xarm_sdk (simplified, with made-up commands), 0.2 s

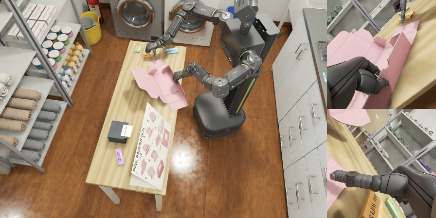R 639 -297 37, 44 -11 -89, 90 7 43, 22, tips 90 -1 67, 18 35 53, 4 34 54, -8 31 49, -18 32 46. L 490 25 51, 5 -2 -100, -91 41 -5, 0, tips 19 -40 102, 17 -49 106, 3 -41 104, -10 -36 101, -23 -40 91. Base. Camera 887 1046 1448, -14 -50 -86, -96 27 1
right.set_servo_cartesian([639.3, -296.8, 36.5, 154.0, 7.7, 90.8])
right.set_gripper_position(235)
right.move_thumb(89.7, -0.5, 66.8)
right.move_index(17.7, 35.1, 53.5)
right.move_middle(4.4, 33.5, 53.9)
right.move_ring(-7.9, 31.4, 49.5)
right.move_little(-17.9, 31.9, 45.9)
left.set_servo_cartesian([490.4, 24.5, 50.9, -176.9, -0.1, -114.0])
left.set_gripper_position(0)
left.move_thumb(18.5, -39.8, 102.3)
left.move_index(17.3, -48.9, 106.0)
left.move_middle(2.8, -41.3, 103.9)
left.move_ring(-9.8, -36.2, 100.7)
left.move_little(-23.2, -40.2, 91.4)
base.move(0.0, 0.0, 0.0)

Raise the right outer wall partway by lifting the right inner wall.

right.set_servo_cartesian([694.0, -255.7, 43.6, 154.3, 13.7, 93.3])
right.set_gripper_position(238)
right.move_thumb(89.4, -0.9, 67.6)
right.move_middle(4.4, 32.9, 54.4)
right.move_ring(-8.0, 31.4, 49.6)
right.move_little(-17.5, 31.2, 46.5)
left.set_servo_cartesian([490.3, 24.4, 50.8, -177.0, 0.0, -114.0])
left.move_thumb(20.6, -77.7, 70.3)
left.move_index(15.4, -19.3, 88.8)
left.move_middle(4.6, -30.8, 96.8)
left.move_little(-23.2, -40.1, 91.3)
